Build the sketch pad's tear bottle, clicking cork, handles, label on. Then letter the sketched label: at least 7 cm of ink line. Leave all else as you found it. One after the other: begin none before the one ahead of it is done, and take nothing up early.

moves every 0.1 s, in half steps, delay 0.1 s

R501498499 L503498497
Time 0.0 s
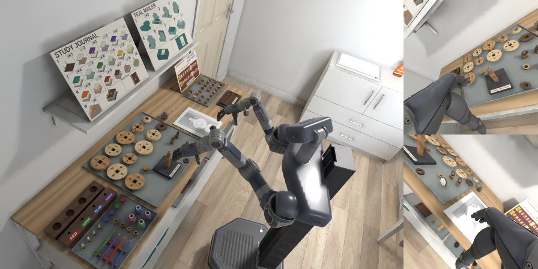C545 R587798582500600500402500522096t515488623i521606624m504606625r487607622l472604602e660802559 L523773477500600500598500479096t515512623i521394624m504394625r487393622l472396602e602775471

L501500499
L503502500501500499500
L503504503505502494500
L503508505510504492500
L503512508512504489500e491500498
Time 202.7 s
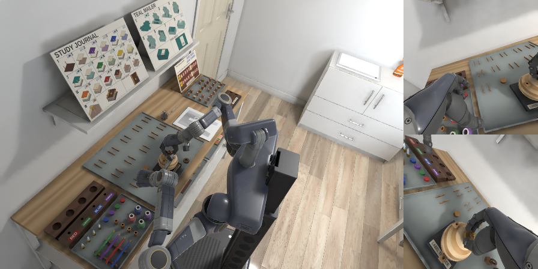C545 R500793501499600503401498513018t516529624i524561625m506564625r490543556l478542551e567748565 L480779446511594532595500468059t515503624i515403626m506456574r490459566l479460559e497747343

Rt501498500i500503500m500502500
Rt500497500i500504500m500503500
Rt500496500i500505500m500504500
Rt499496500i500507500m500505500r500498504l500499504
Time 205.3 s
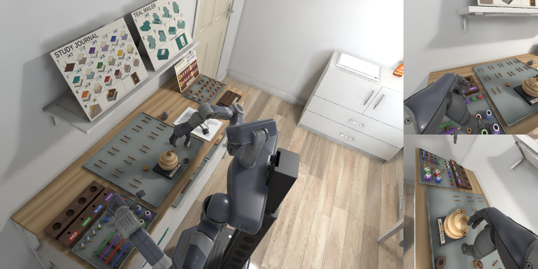C545 R515782511499600501406500466043t515518624i524576625m506576625r490540566l478539560e591766567 L460770409526579555587505450059t515503624i515403626m506456574r490459566l479460559e521775328

R532550521500470497500 L459490420517512496500
R529570521501472499500e549568472 L462494428515510498500
R528584520500476500500e553572462 L464498433514510496500
R526590516500478500500e550570456 L467500435512510495500
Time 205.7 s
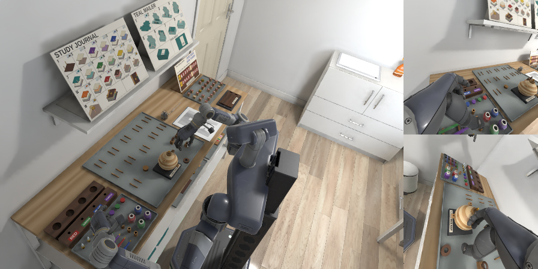C545 R521793515500600500416500446043t515518624i524576625m506576625r490540566l478539560e601780562 L451767391534571562582510444059t515503624i515403626m506456574r490459566l479460559e518777330

R525586514500478500500e543558455 L470500444511510497500
R519568512501482499500 L476500457510506498500
R512544508501490499500 L486500471506504500500
R507520504500496500500 L495498485
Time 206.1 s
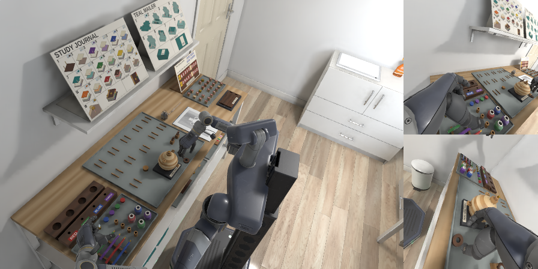C545 R526811518500600500425500434043t515518624i524576625m506576625r490540566l478539560e611793553 L444767379540564566578514439059t515503624i515403626m506456574r490459566l479460559e512774333

R504506501500498500500 L500498497500500500500
hold
hold
hold
hold
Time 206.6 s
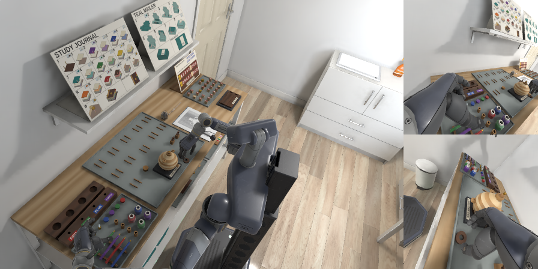C545 R527814519501600500427501432043t515518624i524576625m506576625r490540566l478539560e612795551 L443767377541563566578514439059t515503624i515403626m506456574r490459566l479460559e511773333

R501498501
L504498501
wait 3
R503512500
R504528501
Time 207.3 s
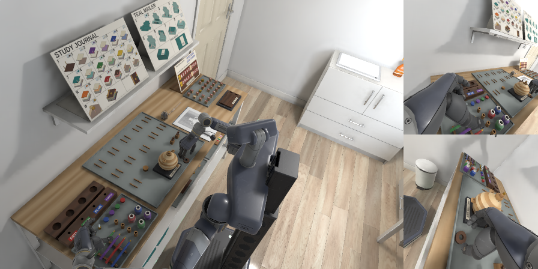C545 R527813519501600500426501432043t515518624i524576625m506576625r490540566l478539560e612795551 L443767378541563566578514439059t515503624i515403626m506456574r490459566l479460559e511773333

R503536503
R501536501
R503528500
R503520500500500503500
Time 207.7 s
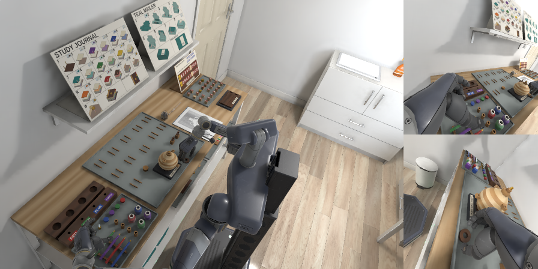C545 R527821519501600500426501432043t515518624i524576625m506576625r490540566l478539560e614798548 L443767378541563566578514439059t515503624i515403626m506456574r490459566l479460559e511773333

hold
hold
hold
Rt500505500i500495500m500495500
hold
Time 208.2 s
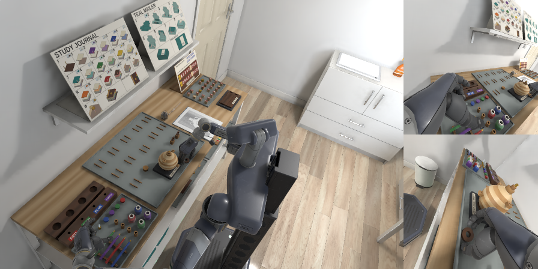C545 R527823519500600500426500432043t515518624i524576625m506576625r490540566l478539560e615800546 L443767378541563566578514439059t515503624i515403626m506456574r490459566l479460559e511773333

Rm500495500
Rt500504500i500496500m500495500
Ri500496500m500495500
Rt500503500i500496500m500495500
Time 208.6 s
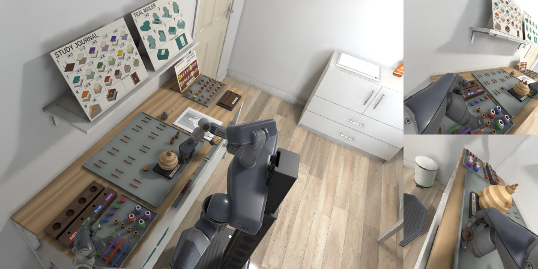C545 R527823519500600500426500432033t515523624i524571625m506570626r490540566l478539560e615800546 L443767378541563566578514439059t515503624i515403626m506456574r490459566l479460559e511773333

Rt500499500i500496500m500497500
Rt500502500i499500500m500499499
Rt500507499i499499500m500497499r500500498l500501499
Rt501512498i499497499m500496498r500500497l501500497
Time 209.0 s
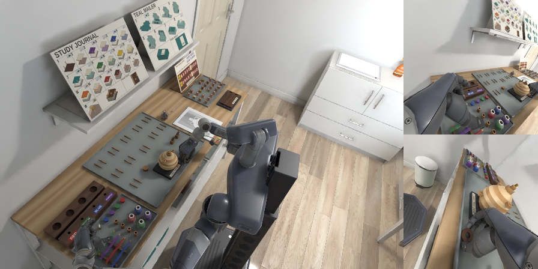C545 R527823519500600500426500432030t515523624i524568625m506567625r490540566l478539560e615800546 L443767377541563566578514439059t515503624i515403626m506456574r490459566l479460559e511773333

Rl501501497
Ri500494499m500494498r500500497
Rr500500497l501501497
hold
Rt500510498r500500497
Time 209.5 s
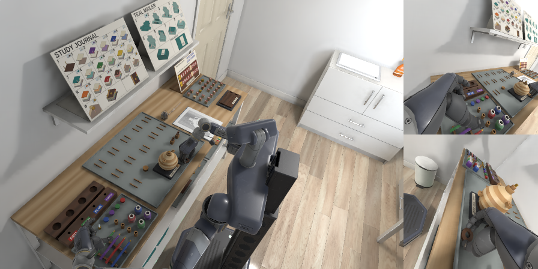C545 R527823519500600500426500432027t515525624i524567625m506566625r490540562l479540556e615800546 L443767378541563566578514439059t515503624i515403626m506456574r490459566l479460559e511773333

R501492501r500500497l500500498
R500476500
R494454495t501505499m500497500r500501498l500500498
R485430489t501502500i500498500m500498500l500501499e460458547
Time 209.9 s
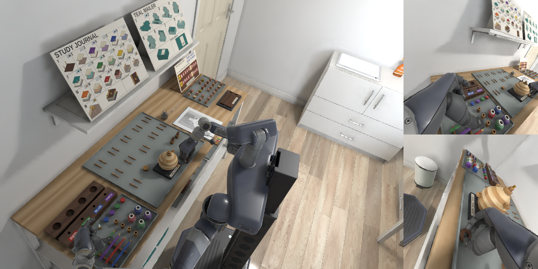C545 R527821519500600500427500432015t515533623i523563625m506562624r490540559l479540553e614799547 L443767378541563566578514439059t515503624i515403626m506456574r490459566l479460559e511773333

R478414486t500497502i500499501m500500502r500500508l500499507e446444557
R474408482t499499502i500498501m500497501e432436555
R472406480t499501501i500497500l500499506e429432549
R476422484t500504500i500495500m500495500
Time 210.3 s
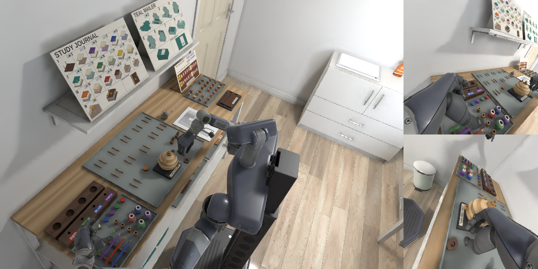C545 R522803516500600501427500432014t515532624i523561625m506561625r491540564l479539558e604788558 L443767378541563566578514439059t515503624i515403626m506456574r490459566l479460559e511773333

R488460492t500505500i500495500m500495500
Rt500505500i500496500m500495500
Rt500504500i500495500m500495500
R504502501t500494500i500507500m500508500
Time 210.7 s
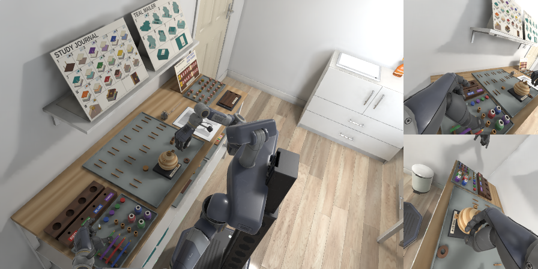C545 R519793514500600500427500432004t515537624i523556625m506555625r490540566l479539560e596781563 L443767377541563566578514439059t515503624i515403626m506456574r490459566l479460559e511773333

R510514504500498500500t500484500i500516500m500518500
R516530509500496500500t500480500i500521500m500522500
R526546516500492500500
R535558518500490500500
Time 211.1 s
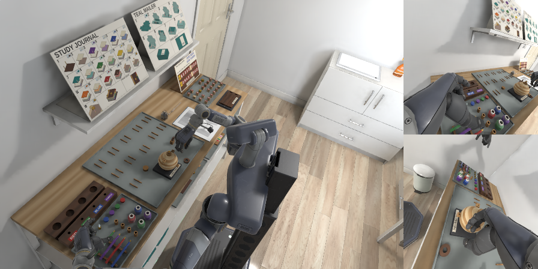C545 R520796515500600500427500431028t515525625i524568626m506569625r490540566l479539560e599784561 L443767377541563566578514439059t515503624i515403626m506456574r490459566l479460559e511773333

R535564518500492500500e552546463
R528560514500494500500e545536465
R516544509500496500500
R507528504
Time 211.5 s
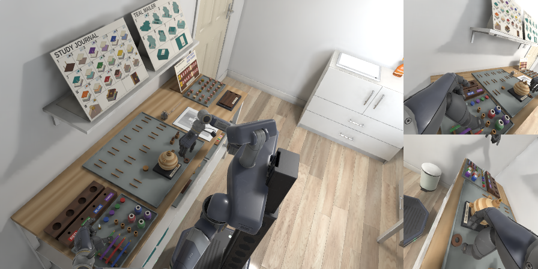C545 R527810518500600500432500427043t515518624i524576626m506576625r490540566l479539560e609794553 L443767378541563566578514439059t515503624i515403626m506456574r490459566l479460559e511773333

R501514501
hold
hold
R503498500
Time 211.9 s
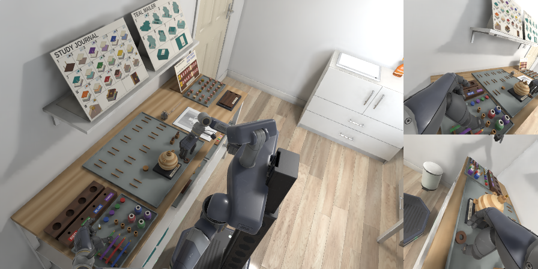C545 R527814519500600500432500426043t515518624i524576626m506576625r490540566l479539560e611796551 L443767378541563566578514439059t515503624i515403626m506456574r490459566l479460559e511773333

R503504500
R503518500
R503532500
R503536500
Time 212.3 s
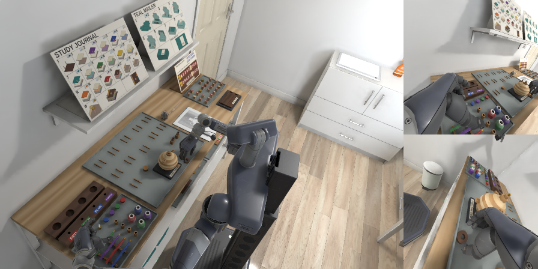C545 R528816519500600500432500426043t515518624i524576626m506576625r490540566l479539560e612797550 L443767378541563566578514439059t515503624i515403626m506456574r490459566l479460559e511773333

R501534501
R501526501500498500500
R503518500
hold
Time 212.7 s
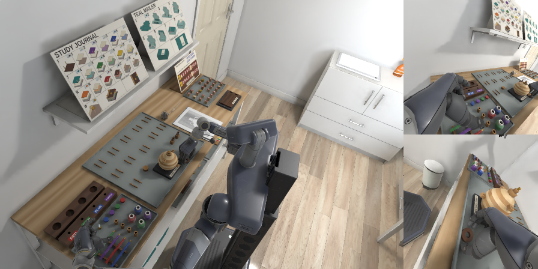C545 R528823519500600500433500426043t515518624i524576626m506576625r490540566l479539560e613801546 L443767378541563566578514439059t515503624i515403626m506456574r490459566l479460559e511773333

hold
Rt500502500i500498500m500498500
Rt500506500i500495500m500495500
R501500501
Ri500494500m500495500
Rt500505500i500494500m500495500
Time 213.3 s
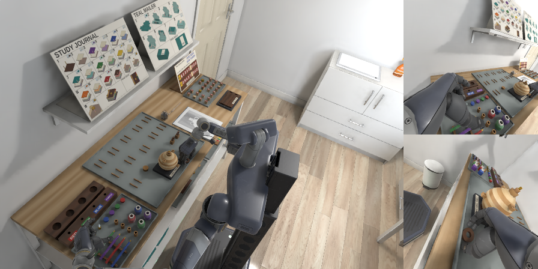C545 R528824519500600500433500426036t515521624i524572626m506572625r490540566l479539560e614801546 L443767377541563566578514439059t515503624i515403626m506456574r490459566l479460559e511773333

Ri500494500m500495500
Rt500504500i500494500m500495500
Rt500502499i500498499m500499499
Rt501507499i500497499m500498499r500500498l500500498
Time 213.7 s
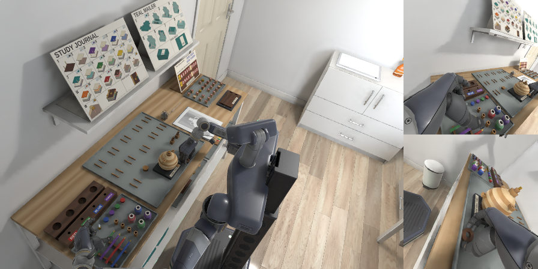C545 R528823519500600500433500426029t515523625i524568626m506568626r490540566l479539560e613801546 L443767377541563566578514439059t515503624i515403626m506456574r490459566l479460559e511773333

Rr500500497
Ri499496499m500497499l501500497
Rr500500497
Rr500500497l501501498
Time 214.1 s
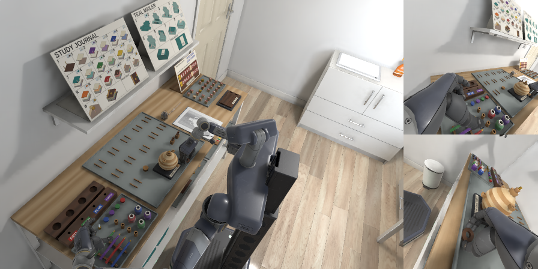C545 R528824519500600500433500426029t515524625i524568626m506568625r490540564l479539557e613801546 L443767378541563566578514439059t515503624i515403626m506456574r490459566l479460559e511773333

Rl500500498
R503496500
R503492500r499501498l500501498
R501484501
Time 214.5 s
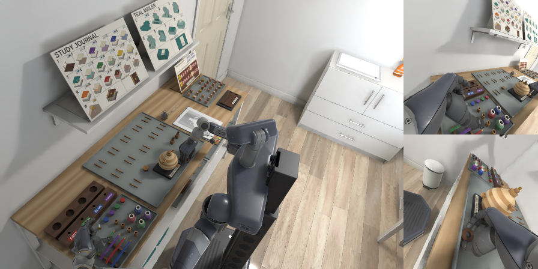C545 R528823519500600500433500426029t515524625i524567625m506567625r491540561l479539555e613801546 L443767378541563566578514439059t515503624i515403626m506456574r490459566l479460559e511773333

R499478501
R499476501
R499478501
R500486500
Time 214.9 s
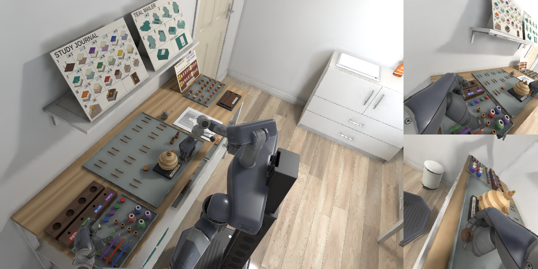C545 R527819519500600500433500426029t515524625i524567625m506567625r490541560l479541554e612799548 L443767378541563566578514439059t515503624i515403626m506456574r490459566l479460559e511773333

hold
R501498501
hold
hold
R501490499
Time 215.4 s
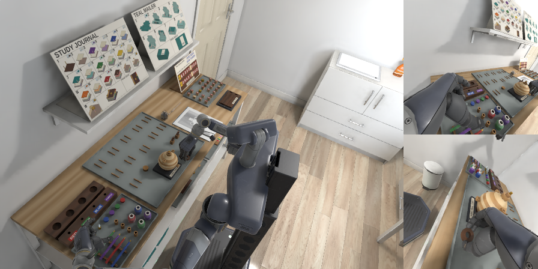C545 R527817519500600500433500426029t515524625i524567625m506567625r490541560l479541554e611798549 L443767378541563566578514439059t515503624i515403626m506456574r490459566l479460559e511773333

R501474499t500507498r500501499e492480517
R494452495
R484434488
R475424483501500499500
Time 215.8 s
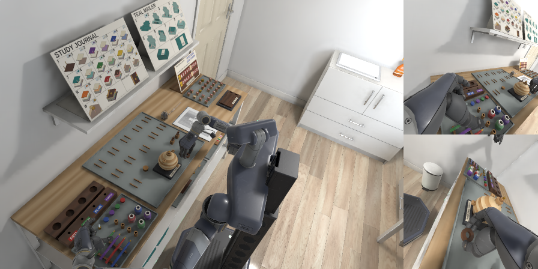C545 R526810518500600500433500426028t515524624i524567625m506567625r490541559l479541554e609794553 L443767378541563566578514439059t515503624i515403626m506456574r490459566l479460559e511773333

R471418482e433436548
R468416479e431430541
R466418475500500500500e432430533
R459432471
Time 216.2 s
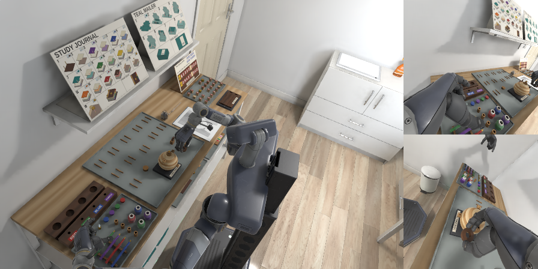C545 R519792514501600501433501426028t515524624i524567625m506567625r490541559l479541554e595781563 L443767378541563566578514439059t515503624i515403626m506456574r490459566l479460559e511773333

R449450467501500499500
R440470462
R438488458501500499500
R453502469
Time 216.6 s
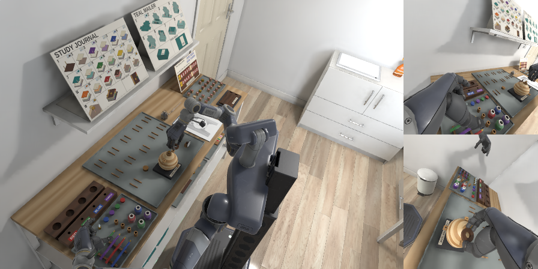C545 R506782506502600502433503426028t515524624i524567625m506567625r490541559l479541554e577769566 L443767378541563566578514439059t515503624i515403626m506456574r490459566l479460559e511773333

R474508482
R490508493
R499504499500502500500
hold
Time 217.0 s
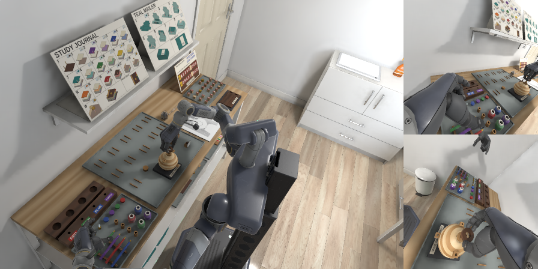C545 R501784503503600502433504426028t515524624i524567625m506567625r490541559l479541554e569767565 L443767377541563566578514439059t515503624i515403626m506456574r490459566l479460559e511773333

hold
R503506503496500504500
R503512503495500506500e516518501
R504514501496500504500e516514501
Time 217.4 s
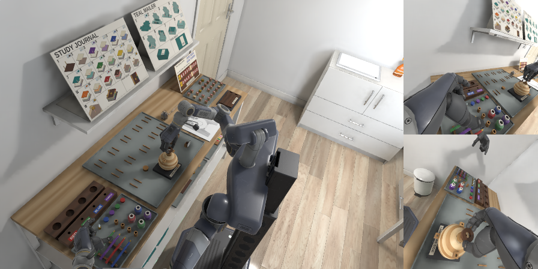C545 R500785503501600501432501426028t515524624i524567625m506567625r490541559l479541554e569768565 L443767377541563566578514439059t515503624i515403626m506456574r490459566l479460559e511773333

R504512501
R503508500
hold
hold
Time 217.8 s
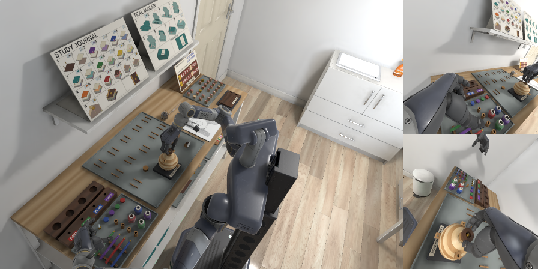C545 R501787503500600500432500426028t515524624i524567625m506567625r490541559l479541554e572771565 L443767377541563566578514439059t515503624i515403626m506456574r490459566l479460559e511773333

hold
R501504501
R499508501501500499500
R500512500
R501514501
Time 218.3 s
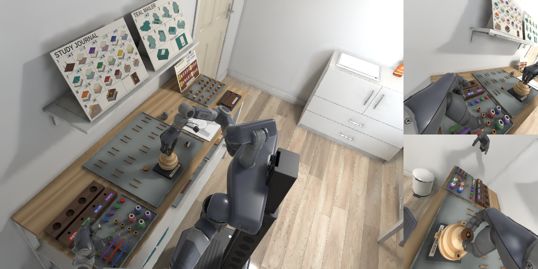C545 R500788503501600500432500426028t515524624i524567625m506567625r490541559l479541554e571771565 L443767377541563566578514439059t515503624i515403626m506456574r490459566l479460559e511773333

hold
hold
hold
Rt500503500i500498500m500499500
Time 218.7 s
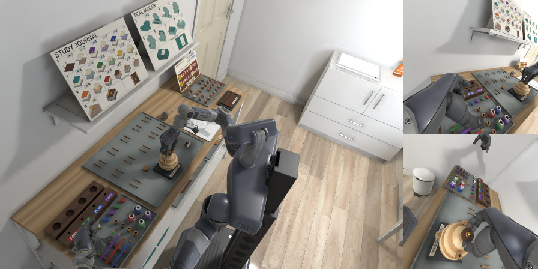C545 R500790503501600500432501426029t515523624i524568626m506568625r490541559l479541554e572772564 L443767377541563566578514439059t515503624i515403626m506456574r490459566l479460559e511773333

Rt500499500i500499500m500499500
R503500500t500498500i500502500m500502500
Rt500497500i500503500m500503500
Rt500497500i500504500m500505500
Rt500496500i500506500m500506500r500500502l500500501
Rr500498503
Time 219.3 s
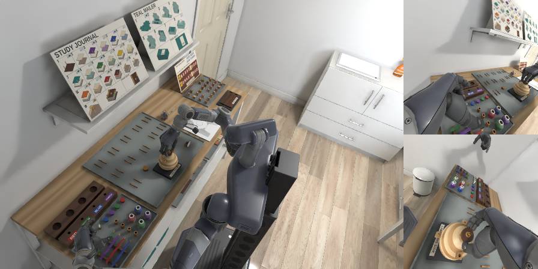C545 R500790503501600500432501426036t515520624i524571626m506571625r490541559l479541554e572772564 L443767377541563566578514439059t515503624i515403626m506456574r490459566l479460559e511773333

Rr500498503l500499502
Rr500498503
Rm500501500r500500502l500500502
Rr500500502l500500502
Rr500500502
Rr500500502l500500502
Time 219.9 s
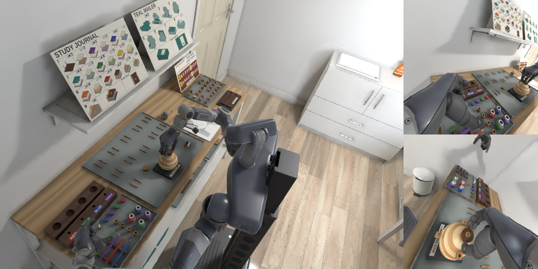C545 R500790503501600500432501426042t514518624i524575626m506575625r490539564l478540557e572772564 L443767377541563566578514439059t515503624i515403626m506456574r490459566l479460559e511773333

hold
Rr500501501
R501490501i500501500m500501500r500501501l501499501
R500476500l501499501
R489468498
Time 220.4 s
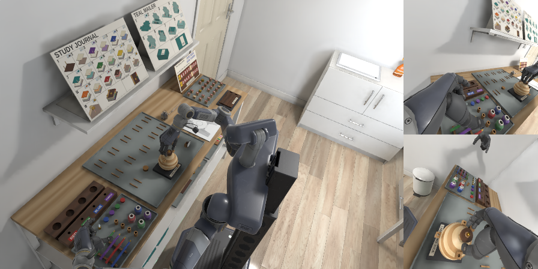C545 R500789503501600500432501426043t514518624i524575626m506576625r490540566l478540559e572772564 L443767377541563566578514439059t515503624i515403626m506456574r490459566l479460559e511773333

R470466495
R450478490
R431498487e440480483
R428524487e451498483
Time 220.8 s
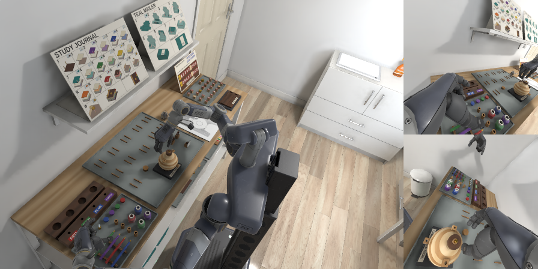C545 R491783501501600500433501426043t515518624i524576626m506577625r490540566l479539559e564767563 L443767377541563566578514439059t515503624i515403626m506456574r490459566l479460559e511773333

R440550489e461518481
R454570491e479536484
R463582494e486542485
R466582493500500503500e489540485
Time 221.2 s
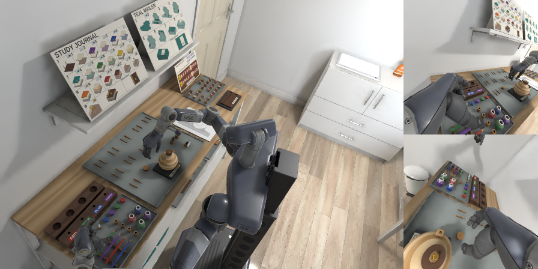C545 R478795498501600500433501426043t515518624i524576626m506577625r490540566l479539559e555769559 L443767377541563566578514439059t515503624i515403626m506456574r490459566l479460559e511773333

R468580493e491542484
R474564496e492534485
R483546498e494522489
R493526499
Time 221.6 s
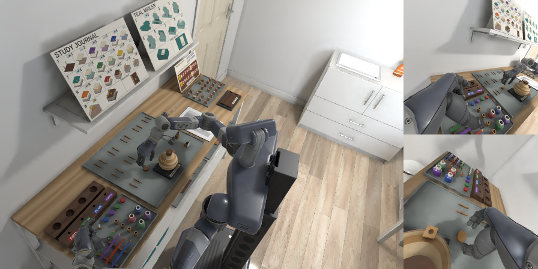C545 R472811497501600500433501426043t515518624i524576626m506577625r490540566l479539559e552777556 L443767377541563566578514439059t515503624i515403626m506456574r490459566l479460559e511773333

R500508500
hold
R501498501
hold
R503506500
